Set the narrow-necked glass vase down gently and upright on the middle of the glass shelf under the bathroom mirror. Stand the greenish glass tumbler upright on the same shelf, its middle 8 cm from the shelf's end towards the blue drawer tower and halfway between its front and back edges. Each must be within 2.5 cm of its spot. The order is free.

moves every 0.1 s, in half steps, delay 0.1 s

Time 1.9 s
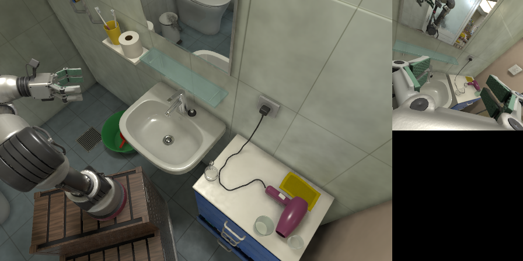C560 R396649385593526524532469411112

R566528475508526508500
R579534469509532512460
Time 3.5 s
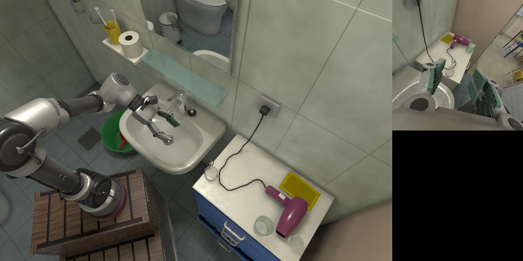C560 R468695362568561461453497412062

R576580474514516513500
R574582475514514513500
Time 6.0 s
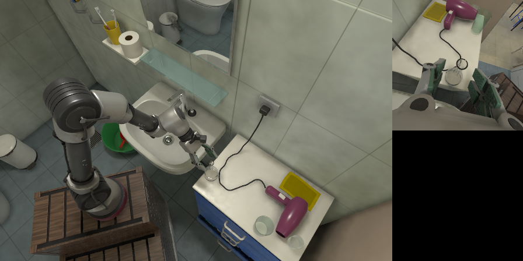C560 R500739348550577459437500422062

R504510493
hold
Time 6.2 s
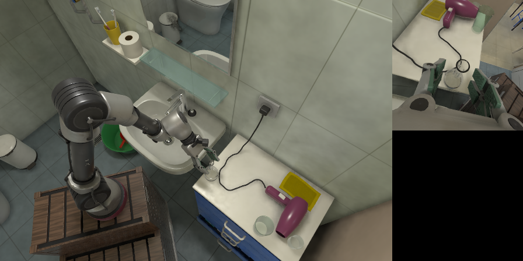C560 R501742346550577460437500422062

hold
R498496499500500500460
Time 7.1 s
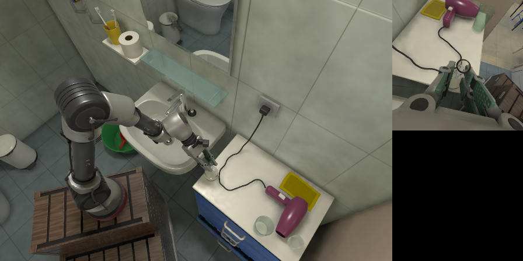C560 R501743346550577459437500422022

hold
hold
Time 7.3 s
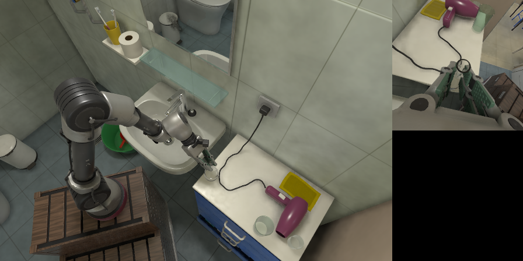C560 R501743346550577459437500422017

hold
hold
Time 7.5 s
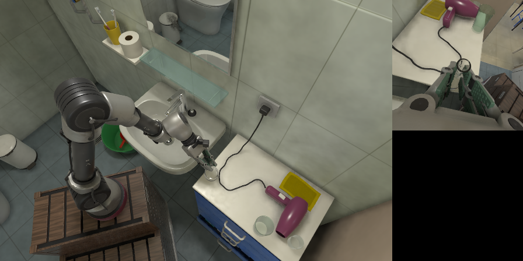C560 R501743346550577459437500422016

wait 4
R500484498
R498468499
R496444499500496500500
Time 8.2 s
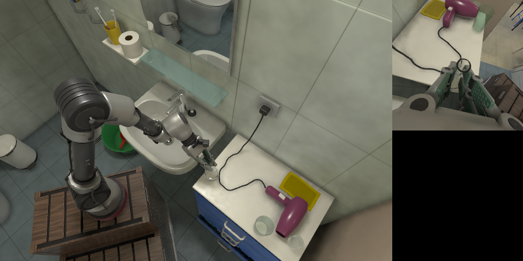C560 R501742346550577459437500422016

R495422503500492500500
R487402514500484500500
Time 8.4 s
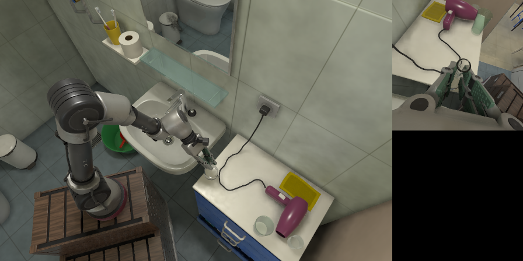C560 R501737346550577460438500422016

R480392526500478500500
R471394539500472498500
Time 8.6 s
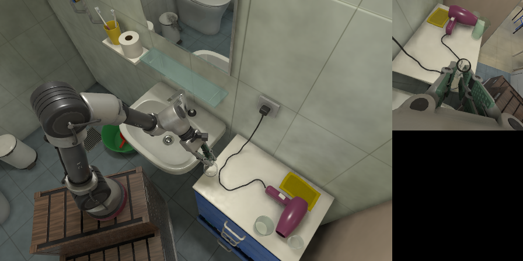C560 R500727348552577463442500418016

R465404550500466498500
R461418558500462500500
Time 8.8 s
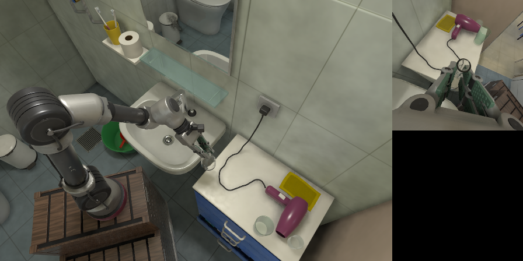C560 R497716352556577468451500413016

R458430560500460500500
R458438560500460500500
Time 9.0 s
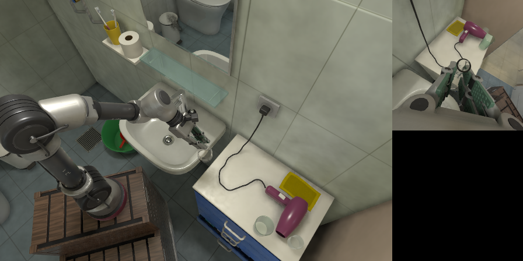C560 R493707358560577476463500407016

R458442560500460500500
R458444560500460500500
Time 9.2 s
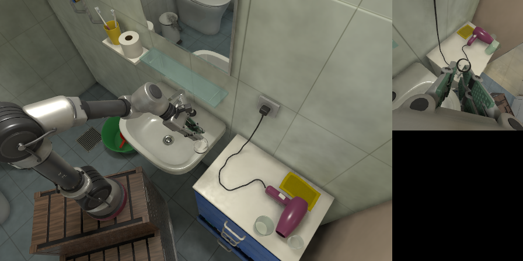C560 R489701365563576485477500403016

R458444560502460500500
R460444560502460501500
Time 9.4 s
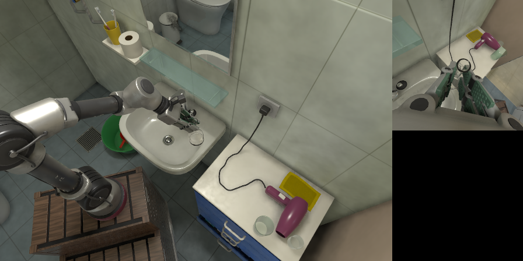C560 R485696371564576494491499400016

R460444560500460502500
R460444560500460500500
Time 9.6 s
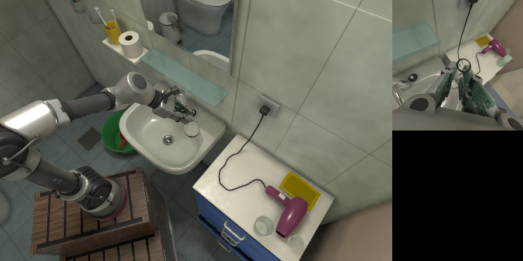C560 R480690378564577504505500400016

R460444560500460500500
R460444562500460500500
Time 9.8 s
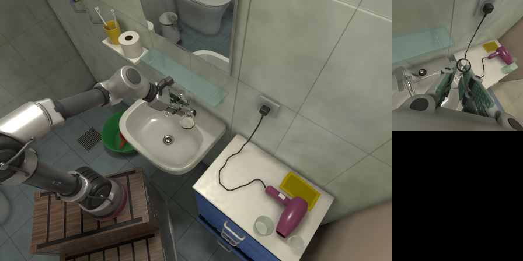C560 R476684384563577512520500402016

R462444568502460500500
R463444572502460500500
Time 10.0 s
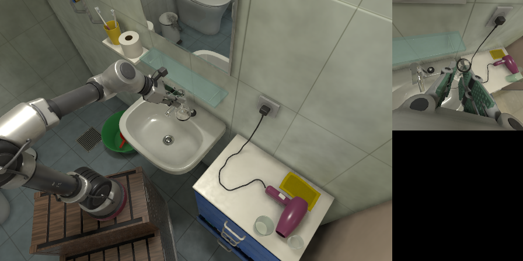C560 R472679391560577521533499406016

R464444577500458500500
R469446587500458500500
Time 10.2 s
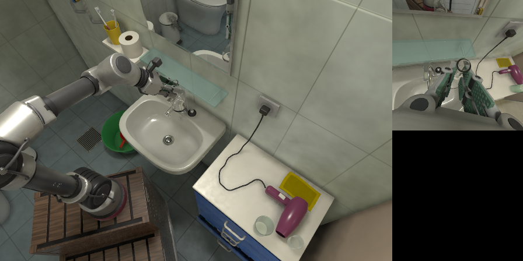C560 R468673399557577530546500411016

R475450595502460500500
R490458604502464500500
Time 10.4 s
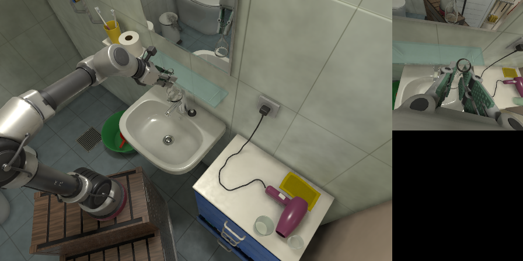C560 R465668408552577538559499419016

R503468609500470500500
R519486598500478500500
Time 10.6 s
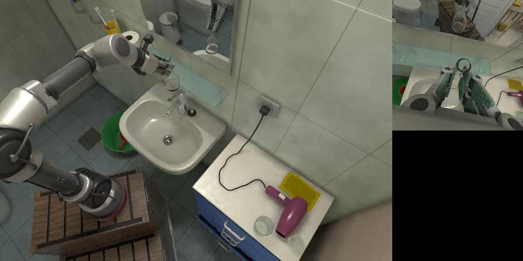C560 R463664418547577544569500428016

R529500579502486500500
R528506553
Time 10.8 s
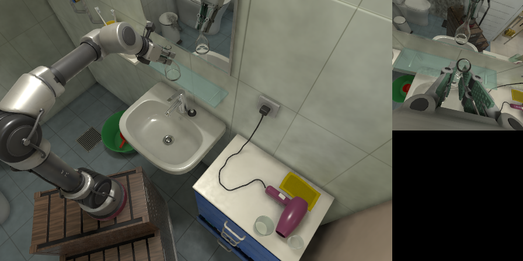C560 R465662429542577547575499434016

R521506532502498500500
R511502512
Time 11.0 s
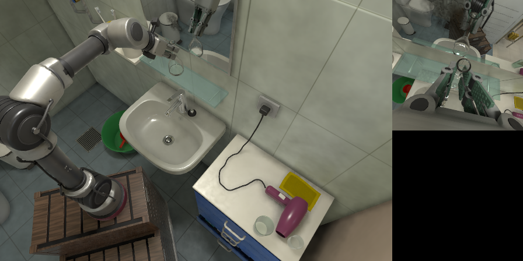C560 R468663436541577549577500436016

hold
hold
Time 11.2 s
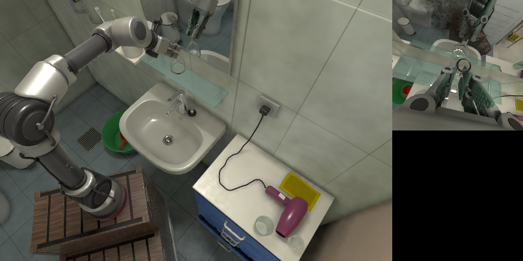C560 R469664437541577550577500436016

hold
R500504500
